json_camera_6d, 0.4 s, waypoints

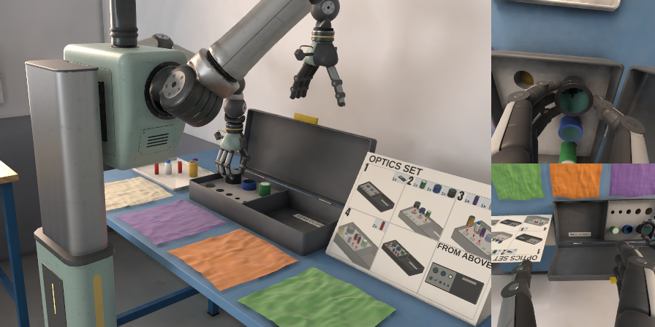R 200 -184 1389, -2 95 30, -69 -23 69, 126, tips 0 -75 145, 23 74 147, 0 74 147, -23 74 147. L -42 31 1775, -3 95 30, 76 -17 63, 52, tips 0 36 145, 23 -26 147, 0 -34 146, -23 -23 146. Base. Camera 647, 2 -95 -30
{"right": {"position": [0.200, -0.184, 1.389], "rotation": [-0.725, 0.191, -0.662, -0.689, -0.234, 0.686], "gripper": 0.126, "thumb": [0.000, -0.075, 0.145], "index": [0.023, 0.074, 0.147], "middle": [0.000, 0.074, 0.147], "ring": [-0.023, 0.074, 0.147]}, "left": {"position": [-0.042, 0.031, 1.775], "rotation": [-0.651, -0.243, 0.719, 0.759, -0.174, 0.628], "gripper": 0.052, "thumb": [0.000, 0.036, 0.145], "index": [0.023, -0.026, 0.147], "middle": [0.000, -0.034, 0.146], "ring": [-0.023, -0.023, 0.146]}, "base": [0.000, 0.000, 0.000]}

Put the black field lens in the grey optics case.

{"right": {"position": [0.200, -0.184, 1.388], "rotation": [-0.725, 0.192, -0.662, -0.689, -0.233, 0.687], "gripper": 0.126, "thumb": [0.000, -0.075, 0.145], "index": [0.023, 0.074, 0.147], "middle": [0.000, 0.074, 0.147], "ring": [-0.023, 0.074, 0.147]}, "left": {"position": [-0.042, 0.038, 1.777], "rotation": [-0.651, -0.242, 0.719, 0.758, -0.175, 0.628], "gripper": 0.037, "thumb": [0.000, 0.019, 0.141], "index": [0.023, -0.017, 0.144], "middle": [0.000, -0.024, 0.145], "ring": [-0.023, -0.015, 0.144]}, "base": [0.000, 0.000, 0.000]}
